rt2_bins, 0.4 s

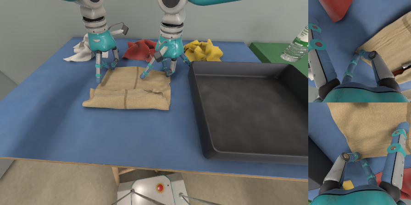R 485 -108 13, -1 1 -100, 98 20 -1, 1, tips 0 -7 123, 92 0 112, 0 7 123, -96 0 109. L 553 96 14, 0 0 -100, -26 -97 0, 0, tips 0 6 124, 96 0 108, 0 -7 124, -97 0 108. Base. Head -9 52. Camera 150 -11 277, 61 -9 -78, -15 -99 0

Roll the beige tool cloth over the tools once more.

0 128 128 128 128 128 128 255 128 131 127 128 128 128 128 121 127 128 128 128 128 128 128 128 128 128 255 128 122 124 126 128 130 128 138 120 131 128 130 128 128 128 128 128
